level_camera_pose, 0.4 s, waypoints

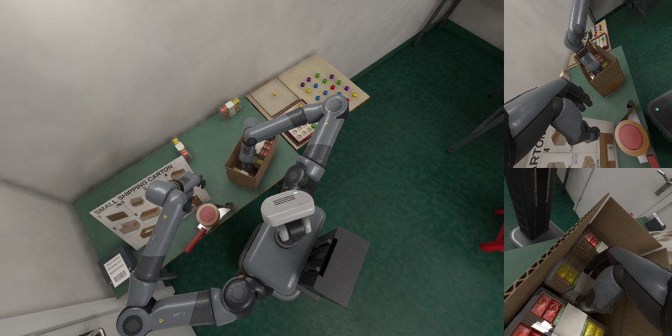R -30 1089 514, 11 97 22, -41 24 -88, 45, tips 17 15 124, 26 77 124, 6 77 125, -13 40 65. L -243 888 284, -4 100 -8, -45 -9 -89, 43, tips 17 -17 123, 26 -77 125, 6 -77 124, -13 -40 67. Base. Camera 1968, -2 92 40, 100 2 0
R492772379511597522459524412045t500500500i500500500m500500500r500500500 L439722321496600492455491411043t500500500i500500500m500500500r500500500 B500500500

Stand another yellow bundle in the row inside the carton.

R492766377511597522459524412044t500502500r500500502 L439722321496600492455491411044
